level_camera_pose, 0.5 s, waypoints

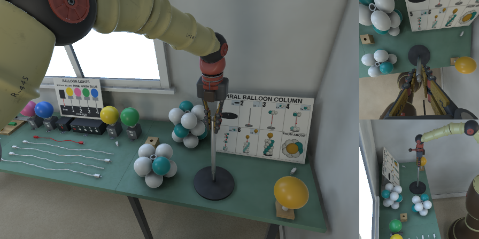R 70 489 600, 0 100 0, 94 0 -35, 16. Camera 822, -6 60 80, 99 10 0
R517622400500600500594500465016

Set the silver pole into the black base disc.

R517622400500600500591500459000
